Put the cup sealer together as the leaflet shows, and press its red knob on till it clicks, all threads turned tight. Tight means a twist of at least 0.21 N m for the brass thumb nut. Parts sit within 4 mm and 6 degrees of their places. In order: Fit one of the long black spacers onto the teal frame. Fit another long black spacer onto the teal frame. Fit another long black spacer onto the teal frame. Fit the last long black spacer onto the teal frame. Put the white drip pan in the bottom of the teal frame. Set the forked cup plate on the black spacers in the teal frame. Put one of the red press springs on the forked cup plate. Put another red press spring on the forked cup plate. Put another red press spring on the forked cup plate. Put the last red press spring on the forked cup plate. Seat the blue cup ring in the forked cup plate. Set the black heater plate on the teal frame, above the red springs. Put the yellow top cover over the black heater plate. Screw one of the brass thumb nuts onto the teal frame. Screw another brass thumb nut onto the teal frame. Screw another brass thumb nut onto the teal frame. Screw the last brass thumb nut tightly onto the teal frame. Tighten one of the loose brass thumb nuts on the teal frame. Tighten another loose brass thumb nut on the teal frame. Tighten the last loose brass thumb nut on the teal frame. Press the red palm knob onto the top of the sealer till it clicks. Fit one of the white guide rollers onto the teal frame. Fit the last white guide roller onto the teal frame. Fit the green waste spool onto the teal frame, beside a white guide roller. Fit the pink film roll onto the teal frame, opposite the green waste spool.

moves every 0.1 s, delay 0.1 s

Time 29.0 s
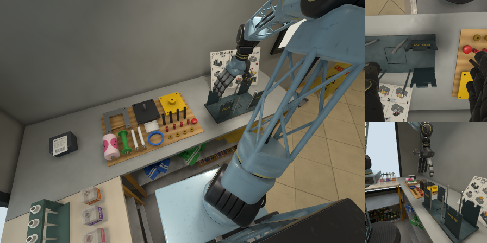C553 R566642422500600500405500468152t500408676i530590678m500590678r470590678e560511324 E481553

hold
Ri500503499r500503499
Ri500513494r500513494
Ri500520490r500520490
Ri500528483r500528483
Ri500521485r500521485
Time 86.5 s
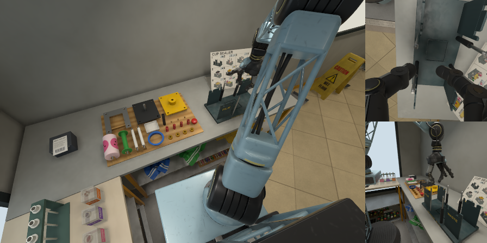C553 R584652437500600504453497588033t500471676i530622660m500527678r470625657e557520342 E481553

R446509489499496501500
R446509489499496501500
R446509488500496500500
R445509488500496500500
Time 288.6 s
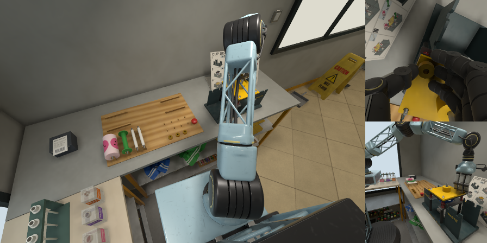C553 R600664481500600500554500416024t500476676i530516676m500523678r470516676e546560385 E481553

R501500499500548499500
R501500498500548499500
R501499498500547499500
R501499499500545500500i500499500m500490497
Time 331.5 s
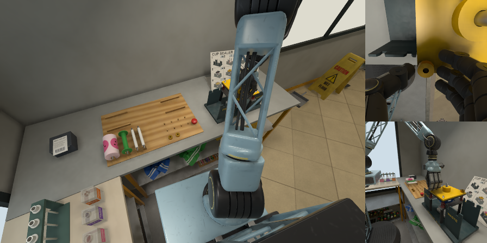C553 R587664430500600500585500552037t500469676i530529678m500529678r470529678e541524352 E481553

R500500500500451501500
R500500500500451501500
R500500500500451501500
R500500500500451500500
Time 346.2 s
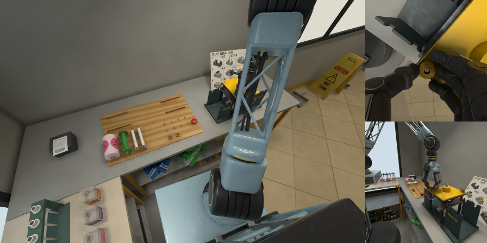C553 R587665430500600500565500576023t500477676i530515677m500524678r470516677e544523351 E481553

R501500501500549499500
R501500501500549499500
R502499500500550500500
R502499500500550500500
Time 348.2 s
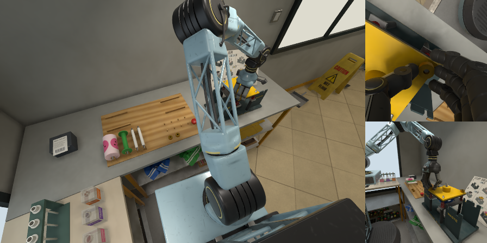C553 R587665430500600500438500421026t500475677i530515677m500524679r470517677e508540367 E481553

R500500499i500502500m500501500r500502500
Rt500496500i500505500m500504500r500505500
Rt500492500i500511501m500506500r500510501
Ri500511501m500504500
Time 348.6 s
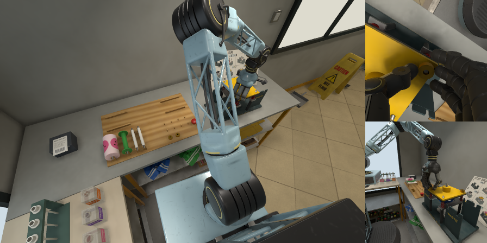C553 R587665430500600500438500422030t500473676i530519677m500527679r470520677e508540367 E481553

Rt500497500r500507501
hold
R500497500t500499499i500504500m500502499r500504500
R500491500
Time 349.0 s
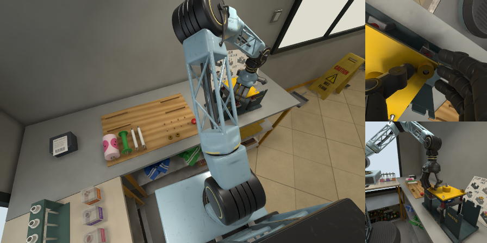C553 R587665430500600500438500422038t500468676i530528678m500529679r470528678e508540367 E481553

R500487500t500498500
R500487500m500501500
R500490500r500501500
hold
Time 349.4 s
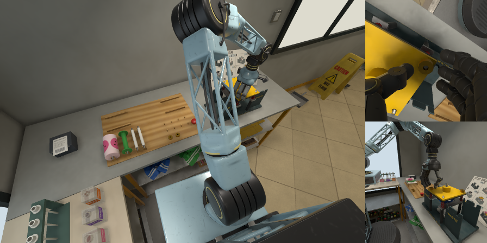C553 R587660430500600500438500421041t500466676i530531678m500531678r470531678e508538365 E481553

hold
hold
R500494500
R499487499500499500500
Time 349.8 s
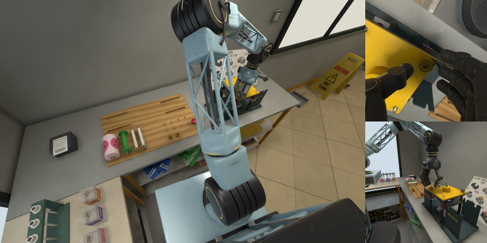C553 R587659430500600500438500421042t500466676i530531678m500531678r470531678e507538364 E481553

R495483498500494500500e495493491
R490485496500489500500e495491487
R483495493499480500500e496487484
R477503490500473500500
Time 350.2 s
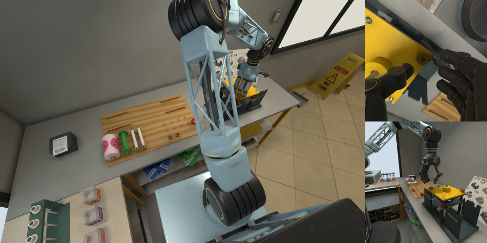C553 R583653428500600500451500413042t500466676i530531678m500531678r470531678e506533359 E481553

R473509488500468500500
R469511487500465500500
R469511487499464500500
R469510487499464500500
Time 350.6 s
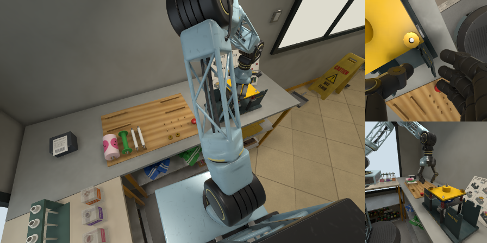C553 R571658423500600500498500400042t500466676i530531678m500531678r470531678e506527351 E481553

R469510487500465501500
R469511487500465501500
R470511486500465500500
R469511487499464500500
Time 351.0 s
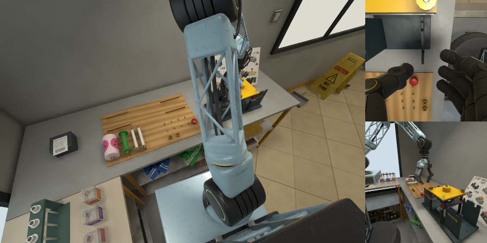C553 R558662418500600500547500412042t500466676i530531678m500531678r470532678e507521343 E481553

R469510487499464501500
R470511487500465501500
R470511487500465501500
R469511486500465500500
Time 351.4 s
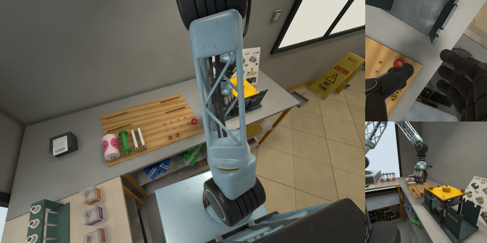C553 R546667413500600500584500446042t500466676i530531678m500531678r470532678e509518338 E481553

R469511487500465500500
R470511487500465501500
R470510487499465501500
R470510487499464501500
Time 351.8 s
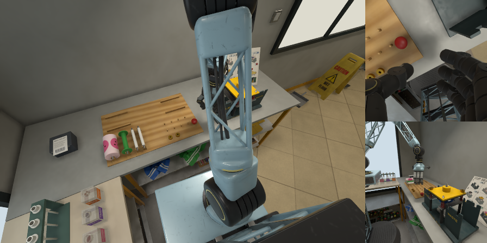C553 R533671407500600500600500494042t500466676i530531678m500531678r470532678e511515334 E481553

R469511487500464501500
R469511487500465500500
R469511486500465500500
R469511487500465501500
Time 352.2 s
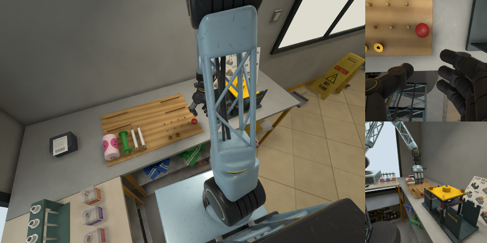C553 R520676402501600500590499544042t500466676i530531678m500531678r470532678e511515333 E481553

R470511487499465501500
R470510487499465501500
R469510487500465501500
R469511487500465501500
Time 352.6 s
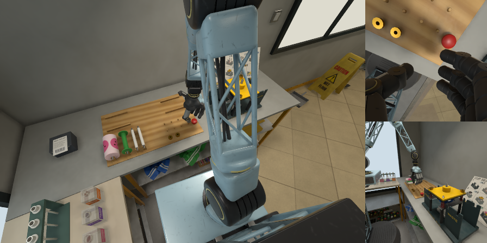C553 R508680396500600500557500582042t500466676i530531678m500531678r470532678e511515333 E481553

R469511487500464500500
R469511487500465500500
R470513487499466501500
R473518488499468501500
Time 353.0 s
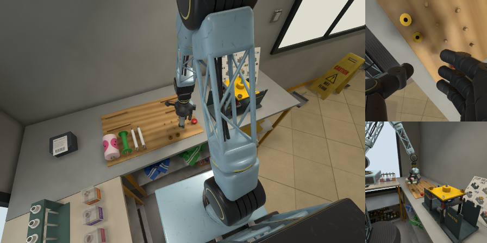C553 R495685391501600500510500600042t500466676i530531678m500531678r470532678e509516335 E481553

R479527491500475501500
R485534494500483501500
R493536496500492500500
R498532499500497500500
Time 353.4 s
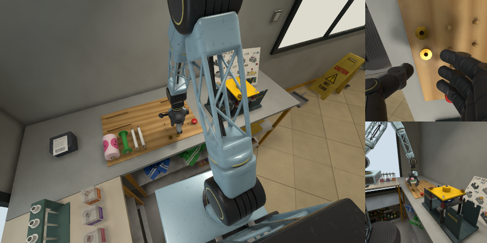C553 R488698388501600500482500598042t500466676i530531678m500531678r470532678e504523345 E481553

R500522499
R501513500
R501506500
hold
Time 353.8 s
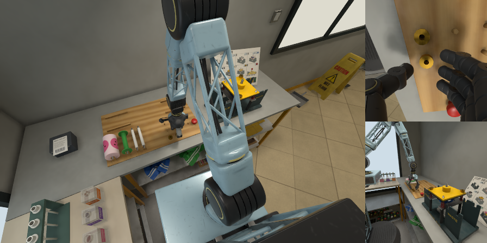C553 R488705388501600500482500598042t500466676i530531678m500531678r470532678e502528351 E481553

hold
hold
hold
R500505500
R499510500
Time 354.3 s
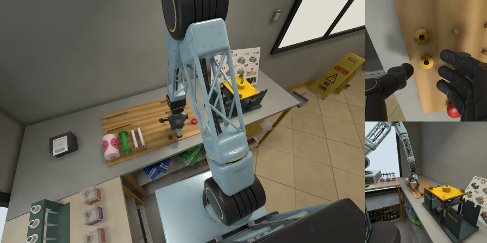C553 R488705388500600500482500598042t500466676i530531678m500531678r470532678e502528351 E481553

R499516501
R499518500
R500515500
R500510500
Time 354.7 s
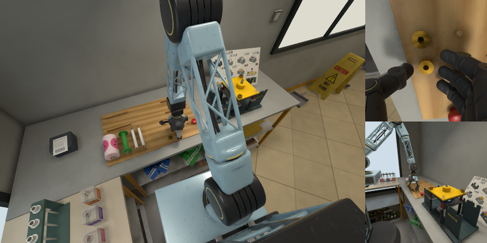C553 R488712388501600500482500598042t500466676i530531678m500531678r470532678e499533356 E481553

hold
hold
R500501500t500504500i500498500m500497500r500497500
Rt500507500i500494500m500494500r500494500
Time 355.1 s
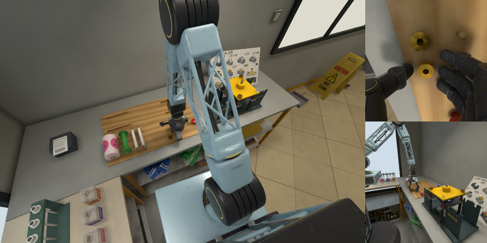C553 R488713388500600500482500598041t500466676i530531678m500531678r470531678e499534357 E481553

Rt500511500i500491500m500490500r500490500
Rt500502499i500500501m500499500r500499500
Rt500507498i500498499m500498499r500497499
Rt500511497i500495499m500495499r500495499
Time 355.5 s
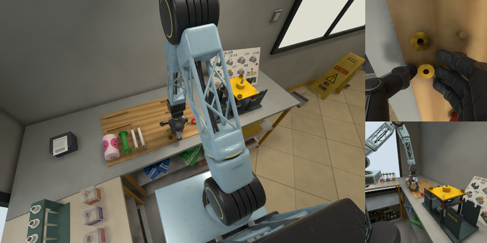C553 R488713388500600500482500598029t500473675i530525677m500525678r470525678e499534357 E481553

Rt500512497m500494499r500493499
Rm500494499r500495499
Ri500497499m500492498r500497499
Rt500507498i500497500m500491498
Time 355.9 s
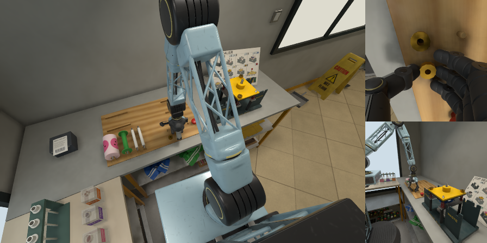C553 R488713388500600500482500598023t500478674i530519676m500525678r470518676e499534357 E481553

Rr500498500
hold
Rt500508498m500490498
R500497500
R500491500
R500481501i500499500m500488497r500499500
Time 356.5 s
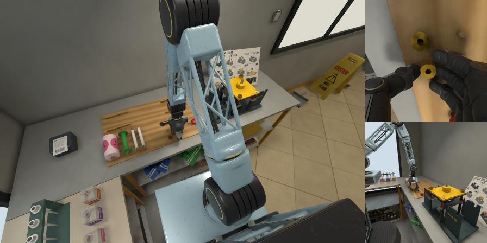C553 R488712388500600500482500598023t500479675i530518677m500526679r470517676e500533356 E481553

R501471502500499500500
R506468506500494500500
R514471513499487500500
R521477521499480500500
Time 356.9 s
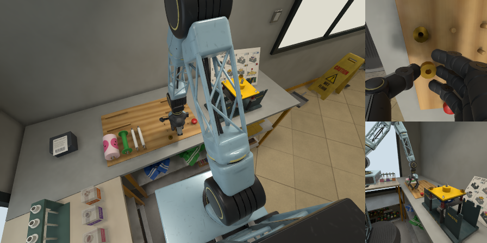C553 R491700391500600500473500596023t500479675i530517677m500526679r470516676e506525349 E481553

R525480527499475501500
R528482529499472501500
R529482530500472500500
R529482530500472500500
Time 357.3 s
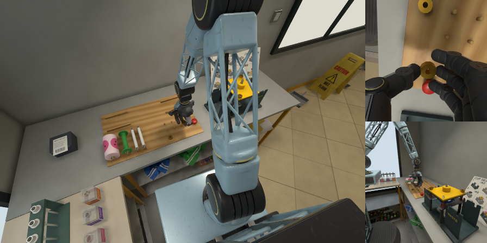C553 R501692402500600499439500580023t500479675i530517677m500526679r470516676e521523349 E481553

R528481529500472500500t500508498i500499500m500487496r500499500
R529482530500472501500
R528482530500471501500
R528482530500471500500
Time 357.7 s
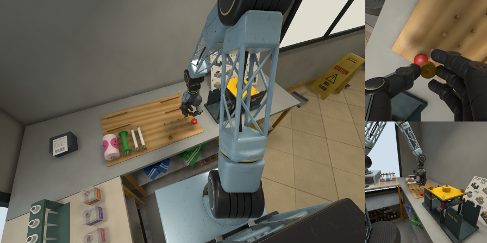C553 R513684414500600499413500549023t500479675i530516677m500526679r470515676e535522350 E481553

R528482529500472500500
R528482529500472501500t500507498m500487497
R529482530500472501500t500506498m500488497
R529481530500472500500m500489497
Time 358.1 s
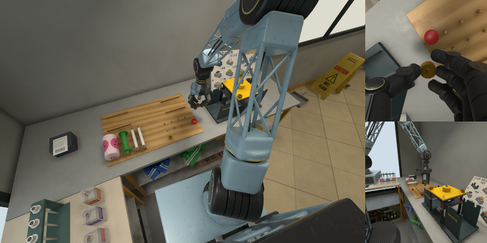C553 R525677426499600499401500510023t500479676i530516677m500526679r470515676e547524351 E481553

R528482530500472500500t500505498i500501500r500501500
R528482530500471501500m500490497
R529482530500471501500t500504499i500502500r500502501
R529482529500472500500m500488497r500501501
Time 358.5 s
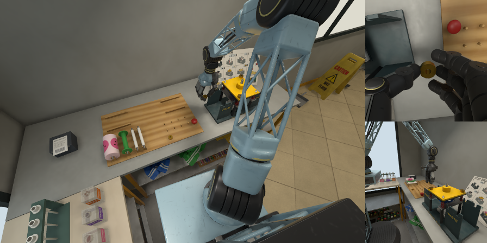C553 R537669439499600498405499470023t500479676i530517677m500526679r470516676e559527353 E481553

R528482529500472500500t500506498i500499500m500487496r500499500
R528482529500472501500i500499500r500499500
R528482530500472501500m500490497
R528482530501472501500t500506498
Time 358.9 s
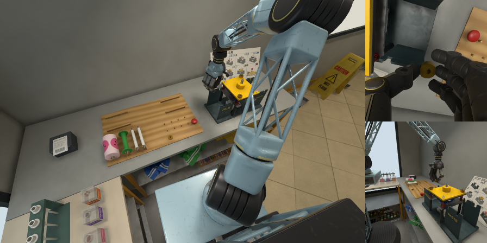C553 R549661451499600497424498435023t500478676i530517677m500525679r470516677e569533356 E481553

R527481530501471501500t500505498i500501500m500491497r500501500
R528482528501472500500t500504498
R527483527500474500500t500504499i500501501
R523487524500477500500t500505498m500490497
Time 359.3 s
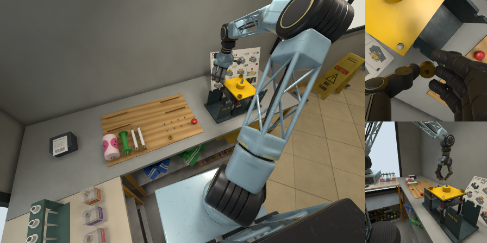C553 R560654462499600498456498410023t500478676i530517677m500525679r470517677e577539359 E481553

R520492520500480500500t500508498i500499500m500489497r500499500
R514501515501485500500t500509497i500498499m500488497r500498500
R508512509501491500500
R503518504t500507498m500489497
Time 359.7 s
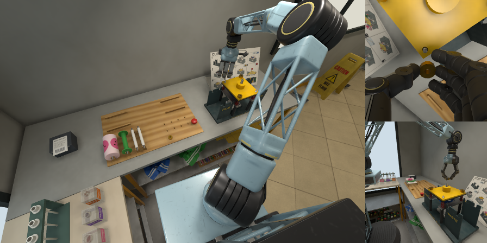C553 R566654469499600498477498403023t500478676i530516677m500525679r470515677e581546363 E481553

R501515501500499500500t500505498i500501500m500490497r500501500
R500508500t500504499i500502501m500491497r500502500
R499504500t500503499
hold
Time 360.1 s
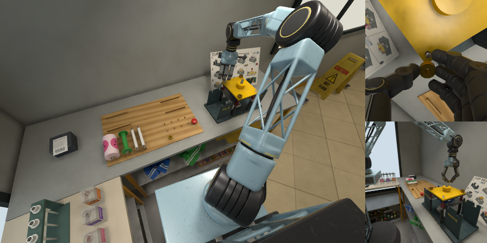C553 R567658469499600498478497403023t500478676i530518677m500525679r470517677e582548365 E481553

hold
Rt500505498m500491497
Rt500507498i500499500m500490497
R501500499t500508498r500499500
R506500497500500501500
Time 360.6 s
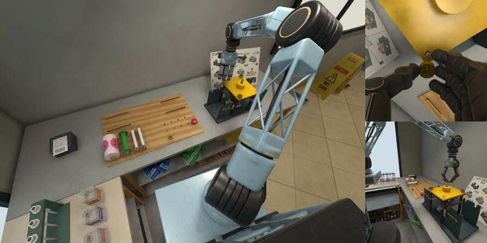C553 R567659469499600498478498403023t500478676i530517677m500524679r470517677e582548364 E481553

R510502496
R511504496500500501500t500506498m500491497
R507506497t500504499i500501500m500492498r500501501
Rt500503499i500502500r500502501
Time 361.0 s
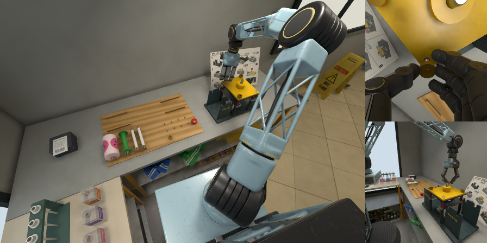C553 R570660468498600498478497403023t500478676i530517677m500525679r470516677e585548363 E481553

R501501499t500502499m500493498
Rr500502500
Ri500501500m500494498
R500500500t500505498m500492498r500500499
R500501500t500508497i500498499m500491497r500498499
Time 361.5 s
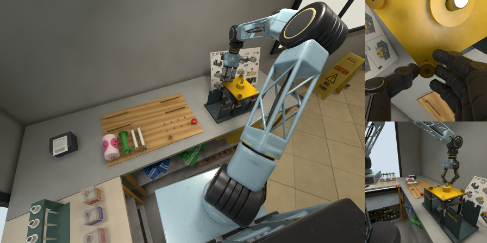C553 R571661468498600498478497403024t500477676i530519677m500524679r470519678e585548363 E481553

R500503500t500510496i500497499m500490497r500497499
R500504500t500511496i500496499m500489497r500496499
R500504500t500511496m500488496
R500503500
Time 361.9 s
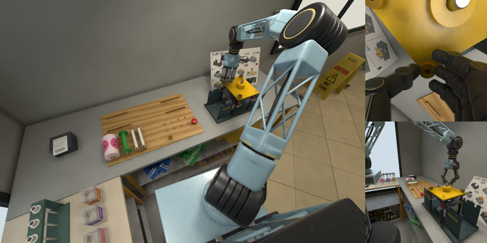C553 R571662468498600498478497403023t500479675i530516676m500525679r470515676e585549364 E481553

R500504500t500509497
R500504500t500508498m500489497
R500504500t500507498i500501500r500501500
R500503499m500488497
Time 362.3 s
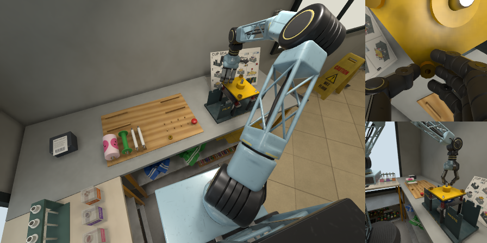C553 R571664468498600498478497403023t500478676i530515676m500525679r470514676e585549364 E481553

R500499499t500506498m500490497
hold
Rr500501501
Rt500507498
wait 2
R500500498501500499500t500506498i500501501
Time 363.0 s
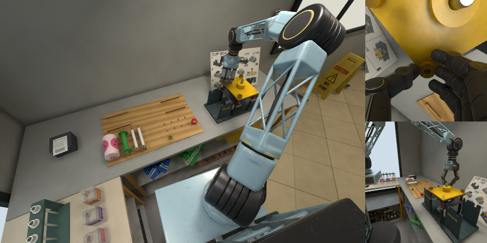C553 R571664468498600498478497403023t500478676i530516676m500524679r470516677e585549364 E481553

R500500497502502498500m500491498r500501500
R500500497502511498500i500502501m500492498
R500500498501523499500t500506498
R501500499500536500500
